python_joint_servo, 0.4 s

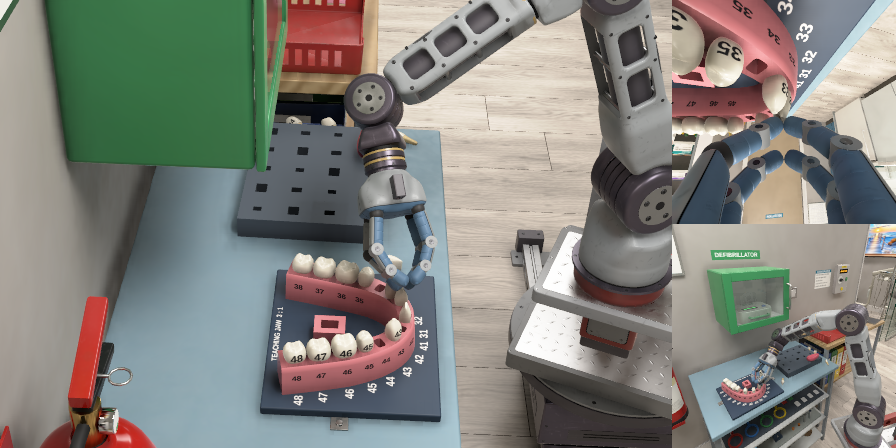R joints 48 14 108 55 66 156, 790 -237 112, 59 47 -66, -63 78 -1, 0, tips 19 -8 147, 18 7 147, -18 8 147, -18 -9 147. Torso joints 166. Base. Camera 1925 143 1100, -73 -32 -60, -41 91 3
arm.servo_j([0.829, 0.248, 1.893, 0.962, 1.159, 2.718])
arm.gripper.move(0.000)
arm.move_thumb(0.019, -0.008, 0.147)
arm.move_index(0.018, 0.007, 0.147)
arm.move_middle(-0.018, 0.008, 0.147)
arm.move_ring(-0.018, -0.009, 0.147)
torso.move(0.166)
base.move(0.000, 0.000, 0.000)

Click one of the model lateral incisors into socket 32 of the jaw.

arm.servo_j([0.829, 0.254, 1.899, 0.966, 1.153, 2.708])
arm.move_thumb(0.019, 0.001, 0.143)
arm.move_index(0.018, -0.006, 0.142)
arm.move_middle(-0.018, -0.005, 0.142)
arm.move_ring(-0.018, 0.004, 0.142)
base.move(0.000, 0.000, 0.001)
